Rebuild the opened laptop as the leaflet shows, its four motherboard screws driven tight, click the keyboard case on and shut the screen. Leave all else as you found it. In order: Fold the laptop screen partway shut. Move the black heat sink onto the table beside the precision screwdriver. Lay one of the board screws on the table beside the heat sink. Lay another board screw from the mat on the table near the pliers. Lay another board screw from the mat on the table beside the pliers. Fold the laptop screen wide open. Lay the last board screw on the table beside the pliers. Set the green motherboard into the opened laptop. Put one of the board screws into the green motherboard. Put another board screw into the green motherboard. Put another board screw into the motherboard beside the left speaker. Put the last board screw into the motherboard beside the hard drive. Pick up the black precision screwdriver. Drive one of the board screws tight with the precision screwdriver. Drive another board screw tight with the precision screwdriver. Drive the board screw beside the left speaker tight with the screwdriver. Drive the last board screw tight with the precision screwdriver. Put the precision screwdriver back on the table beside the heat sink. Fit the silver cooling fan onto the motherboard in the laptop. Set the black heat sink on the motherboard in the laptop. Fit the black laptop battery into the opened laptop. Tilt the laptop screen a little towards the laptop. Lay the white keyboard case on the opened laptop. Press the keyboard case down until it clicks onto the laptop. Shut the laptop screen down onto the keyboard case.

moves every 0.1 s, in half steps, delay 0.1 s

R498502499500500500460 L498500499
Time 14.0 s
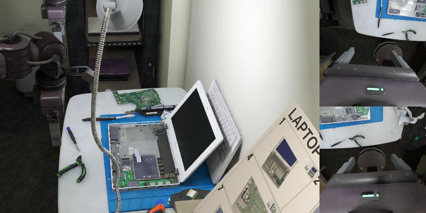C537 R437671449500600500514500401110e362606400 L423661543500600500514500401110e340606507

R494502498500500500460
R487500498500500500460
R472500495
R457502492
R453502491500500500460
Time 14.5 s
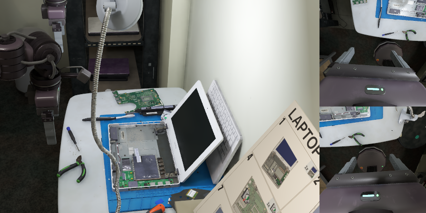C537 R433671448500600500514500401093e359606399 L423661543500600500514500401110e340606507

R450502492500500500460
R457502494500500500460
R472502495500500500460
R485502497500500500471
hold
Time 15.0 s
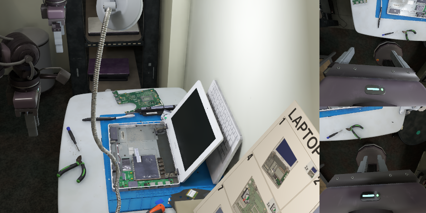C537 R423671447500600500514500401021e351607393 L423661543500600500514500401110e340606507

hold
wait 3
R497502498
hold
hold
hold
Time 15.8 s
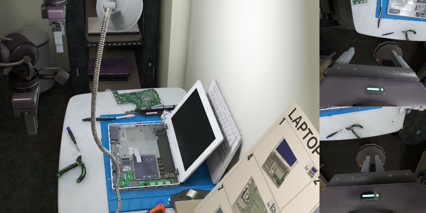C537 R422671447500600500514500401014e350607393 L423661543500600500514500401110e340606507

hold
L502500497501502498500
L507496493502504497500
L511492491504506498500
L518490488505508496500
L523488484506510495500
L529484479506512495500
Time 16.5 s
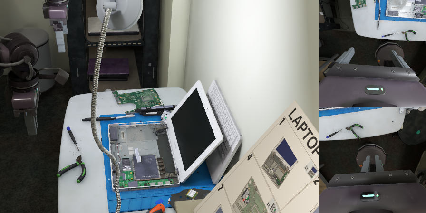C537 R422671447500600500514500401014e350607393 L426659542502600502510502400110e340606508

L535480478507514493500
L538476473510516490500
L542472468511520488500
L547466467512522486500
L553462464513524485500
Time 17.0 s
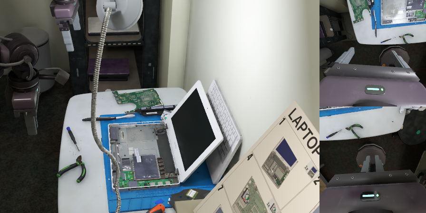C537 R422671447500600500514500401014e350607393 L436653535511599510495511401110e341606513

L556456459514526483500
L559450454517530480500
L562444450519534477500
L558442445519536477500
L550442440519536477500
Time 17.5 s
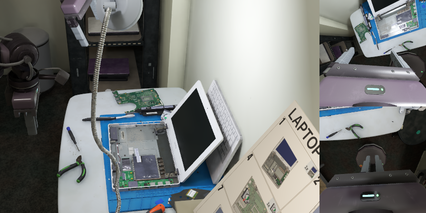C537 R422671447500600500514500401014e350607393 L453640524532593520472529408110e347604523

L542446434519540477500
L531454429521542478500
L517464427519544479500e530468555
L502476428519544484500e527466556
L488492430518544488500e523464551
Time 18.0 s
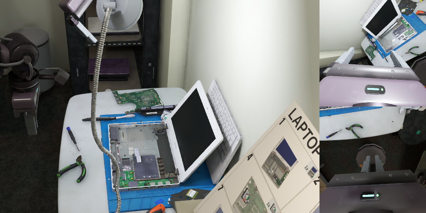C537 R422671447500600500514500401014e350607393 L464625503560578518447555436110e355595541

L473508437519546491500e519462550
L458524446518546495500e515458552
L443538455516544502500e513454551
L432546464515542506500e510450549
L426546473511542508500e511446547
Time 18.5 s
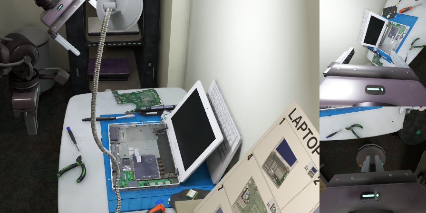C537 R422671447500600500514500401014e350606393 L454631489567574504430566473110e359581557

L432534474506540509500e521440544
L451510468499536509500e531440532
L477482459491530506500e541444519
R500502497 L496460453487524505500e549448507
L506446453487520508500e553450498
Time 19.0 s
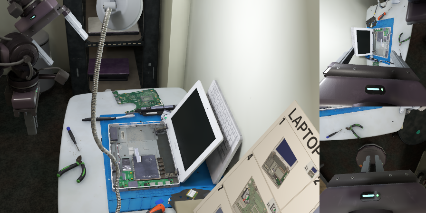C537 R422671447500600500514500401014e350607393 L442634481562577484422562498110e365568564

L508440457491518509500e555446495
L503440468493516510500e552438492
L498444479496512512500e546436493
L494448491501508513500e542432493
L490452500505504513500e537432492
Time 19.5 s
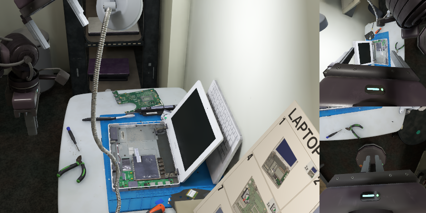C537 R422671447500600500514500401014e350606393 L443618472551580468417555506110e379553564

L487458508505500513500e529430491
L487462515506496516500e523430492
L485464521506492516500e516428494
L484466526507490515500e510428492
L484470530508488513500e506434492
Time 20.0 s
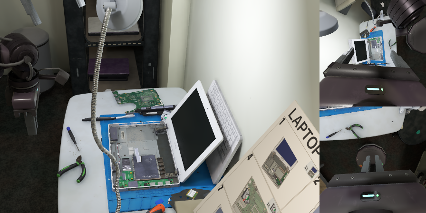C537 R422671447500600500514500401014e350607393 L440606475539588473410543506110e386533562

L483470532508486513500e498436496
L484470533508484513500e496432492
L485472536508482513500e491434491
L484472537508482510500e486444495
L482472539508480510500e485446494
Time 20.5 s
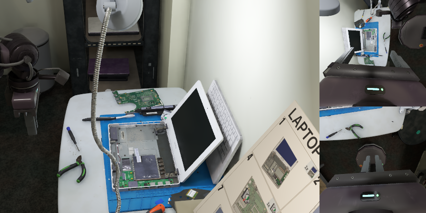C537 R422671447500600500514500401014e350607393 L436597485531594484405531495110e384515561

L484472540509478509500e484448491
L485474538509478509500e484452491
L485474536507480507500e481456492
L484474533507480507500e480460493
L484476533507480505500e481464492
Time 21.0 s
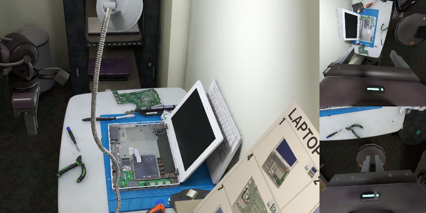C537 R422671447500600500514500401014e350606393 L432589496525597496405524478110e379501560

L486476530507480505500e483468493
L486478527505482503500e483472493
L487482522505484503500e485474494
L488484521505486503500e487478494
L488486516503488502500e487482494
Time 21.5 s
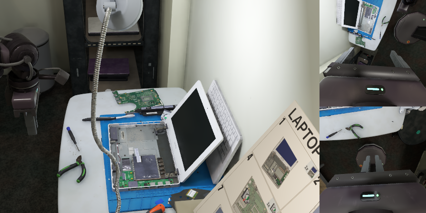C537 R422671447500600500514500401014e350606393 L428583505520598505410521462110e373493558

L491488513502490501500e489486495
L491492509503492500500e493488495
L494496505503494500500e498492496
L496496502502496501500e500496497
L497498500e500498497
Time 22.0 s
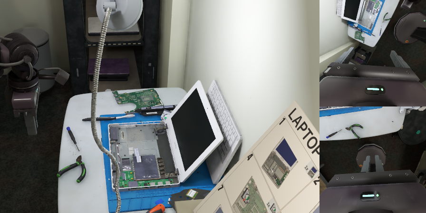C537 R422671447500600500514500401014e350606393 L426580509519598509413521455110e370489558

hold
hold
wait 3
L496502495
hold
hold
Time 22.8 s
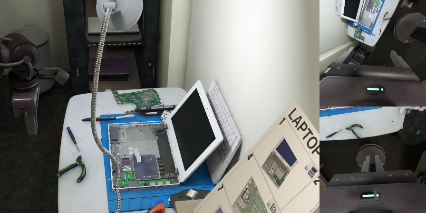C537 R422671447500600500514500401014e350607393 L426579509518598510414521454110e370489557

L497502498
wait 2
R502498501501496498500
R506494509502490494500
R513488519501482491500
R520480531502472490500
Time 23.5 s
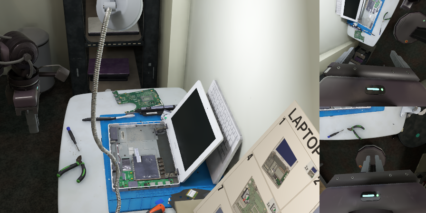C537 R424670448503600500519500402014e351607392 L426580509518598510414521454110e370489557

R526474540503462485500
R526468550502452480500
R526462557502444477500 L497500498
R521458564500438476500
R515456569498430472500
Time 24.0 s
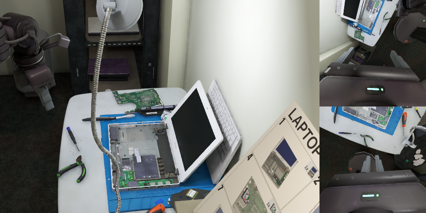C537 R431661462519598507559494420014e359606391 L426580509518598510414521454110e370489558

R507456571495422469500
R497458571490414469500
R483462569487408469500
R473470562486406468500
R465476553484406467500
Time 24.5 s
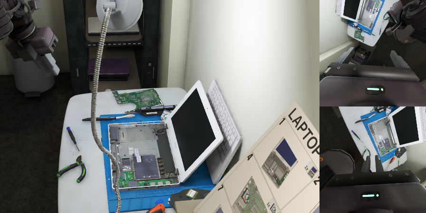C537 R430649482536591522593466489014e375603387 L426579509518598510414521454110e370489558

R461480538483412469500e569464482
R462478527487424474500e573456483
R471476516495442479500e573450483
R479470509505462489500e570446483
R485460504513480499500e568438484
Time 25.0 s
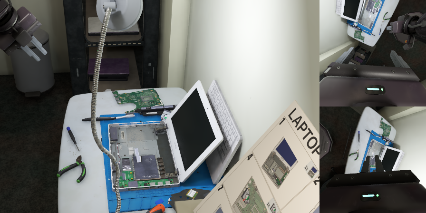C537 R421643491537584539565446553014e395591382 L426580509518598510414521454110e370489558

R490452500516494509500e565432487
R489450495518506515500e561426487
R488452486517512522500e556420486
R487456476513514524500e549416486
R487464466507518525500e543414484
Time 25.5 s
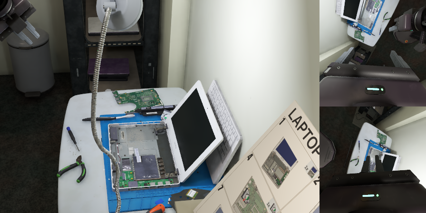C537 R417628488527581552574448543014e416567377 L426579509518598510414521454110e370489558

R486470454502522528500e536412484
R488474445498524528500e529412484
R489478439493526527500e523410484
R490480431492530526500e513412485
R491482425488534524500e508420479
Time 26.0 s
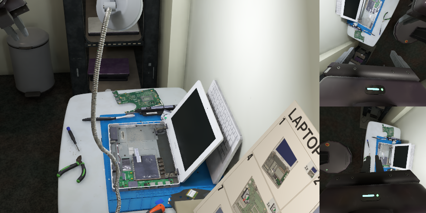C537 R415621475518587545591468527014e422548373 L426580509518598510414521454110e370489558

R492482424487534522500e501422481
R495484423485536521500e499424484
R495484423485538518500e493430485
R496482426484540516500e490436483
R495482428485538514500e485438482
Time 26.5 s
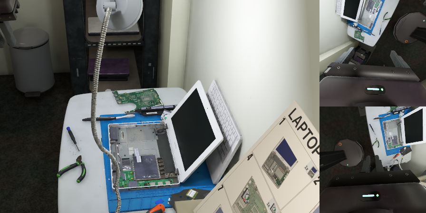C537 R414616451512596526599489492014e421524366 L426579508518598510414521454110e370489558

R494484432488538511500e483444486
R494484439487536508500e484452491
R493484444488532506500e484460488
R494486449489530505500e484464488
R494488457489526505500e487468491
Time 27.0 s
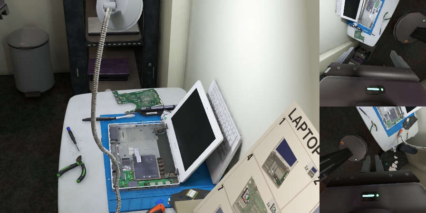C537 R413611436511599512593494463014e417513363 L426579508518598510414521454110e370489558

R495490465492522504500e487476494
R495492472493518503500e490480493
R495494479494512501500e493486495
R496496488497508500500e494490498
R496500495
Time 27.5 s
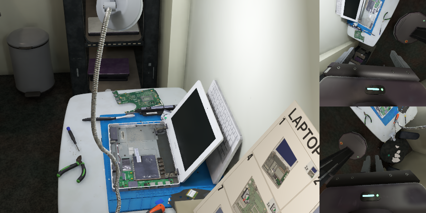C537 R412608428510599504585493448014e414507361 L426579508518598510414521454110e370489558

R497502498
hold
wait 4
R496502502
hold
hold
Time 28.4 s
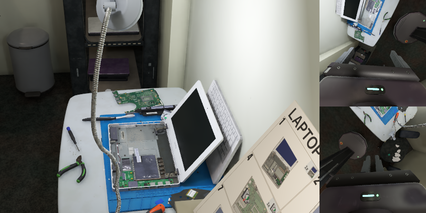C537 R412608428510599503585494447014e414506361 L426579508518598510414521454110e370489558

hold
B502502498
B506510492
B512520483
B519530473
